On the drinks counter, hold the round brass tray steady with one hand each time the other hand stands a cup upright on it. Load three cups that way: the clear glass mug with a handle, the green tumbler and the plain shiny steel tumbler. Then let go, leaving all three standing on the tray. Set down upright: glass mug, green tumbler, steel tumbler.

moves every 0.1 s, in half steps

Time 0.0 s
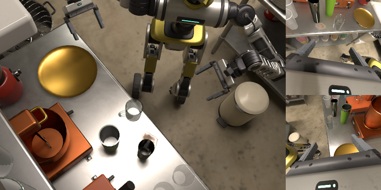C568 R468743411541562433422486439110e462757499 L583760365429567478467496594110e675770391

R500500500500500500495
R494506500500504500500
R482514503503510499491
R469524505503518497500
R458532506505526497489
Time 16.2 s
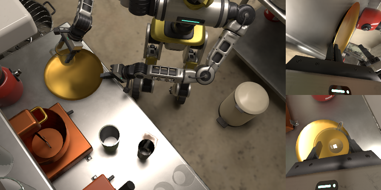C568 R430797415450582472450500587077e466759502 L476816398415552508449414505003e594781389

R500526500
R500530500
R500524500
R500516500
R500510500500500500523
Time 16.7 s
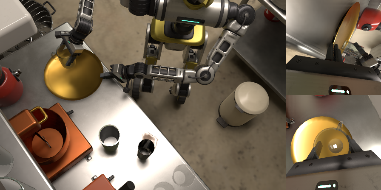C568 R430804415450582472450500587079e466759502 L476816398415552508448415505004e594781389

hold
hold
hold
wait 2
R503484503
R507462504
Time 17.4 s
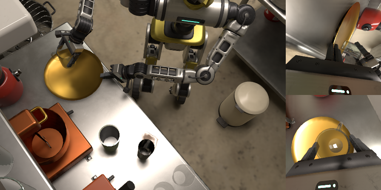C568 R431801416450582472450500587100e466759503 L476816398415552508448414505004e594781389

R513442504e501498503
R519428500e495498496
R527424479500494500500e475492478
R539432454500488500500e455486455
R546448433500486500500e442482432
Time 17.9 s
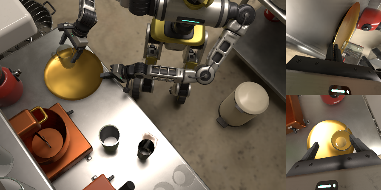C568 R439783409452582469445500584100e461757498 L476816398415552508448414505004e594781389

R550460419499484502500
R551466415499482502500
R551466415498482499500
R551468415498482499500
R552470413498480499500
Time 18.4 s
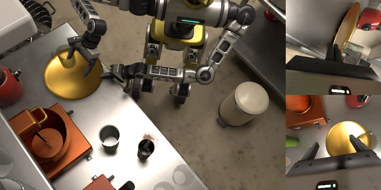C568 R454773386457581460432500573100e447747473 L476816398415552508448414505004e594781389

R552476413498480499500
R554480412499480502503
R554484412499480502500
R554490412498480499500
R554496412498482499500e511462411
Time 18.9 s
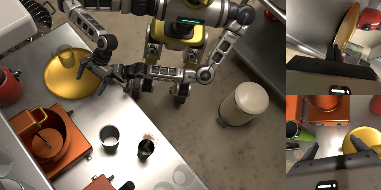C568 R469769362465581452419500559103e443737446 L476816398415552508448414505004e594781389

R555500410497480501503
R555504410497480501500
R554510412498480499500
R554510412497480501500
R553510416497480501504
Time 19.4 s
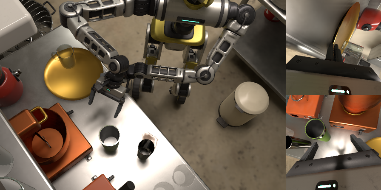C568 R485770337473580446410499543110e450730423 L476816398415552508448414505004e594781389

R546510424498482499500
R539508435498486499500
R527506452497490501500e524494463
R516502469497492501500e515494479
R507500485
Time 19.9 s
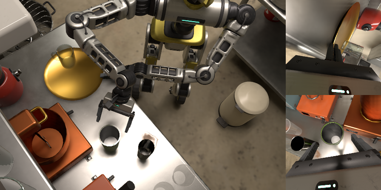C568 R493772323479579443406499533110e457728410 L476816398415552508448414505004e594781389

hold
hold
hold
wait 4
R493516489
R489530480
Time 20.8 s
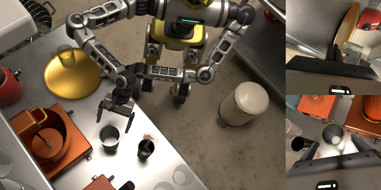C568 R493773322479579442406500533110e458729409 L476816398415552508448414505004e594781389

R490542472
R489546467499500497500
R488548465
R487544467
R491534474
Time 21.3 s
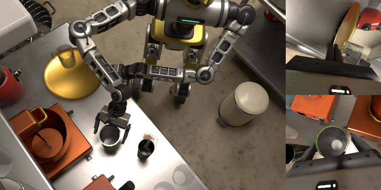C568 R490785314480579442406501534110e460734405 L476816398415552508448414505004e594781389

R493524483
R497514491
hold
hold
R499500502500502500460
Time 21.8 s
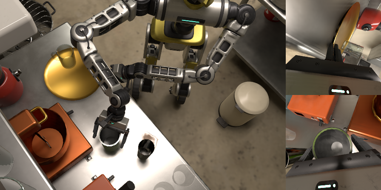C568 R489789311480579442406501533110e461736403 L476816398415552508448414505004e594781389

R498500499500502500460
R500500500500500500460
R500500500500500500490
R500500500500500500490
R500500500500500500490
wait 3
R498500499
hold
hold
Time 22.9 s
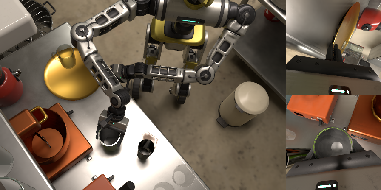C568 R489789311479579442406500534083e461736403 L476816398415552508448414505004e594781389

R500482500
R497462503e499478504
R487442515500502500500
R473438533500504500500
R454458555500508500500
